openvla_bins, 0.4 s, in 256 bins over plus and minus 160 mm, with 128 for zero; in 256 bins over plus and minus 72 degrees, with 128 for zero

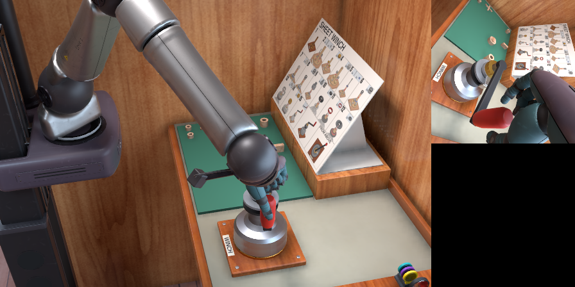R 99 115 1020, 29 76 58, -2 -60 80, 28, tips 15 16 125, 15 76 125, 6 43 71, -10 40 63, -22 40 56. Base. Camera 954, -3 -82 -57

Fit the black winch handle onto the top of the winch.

127 114 118 128 128 128 90 128 124 128 128 133 128 128 127 129 128 128 129 128 128 130 128 128 128
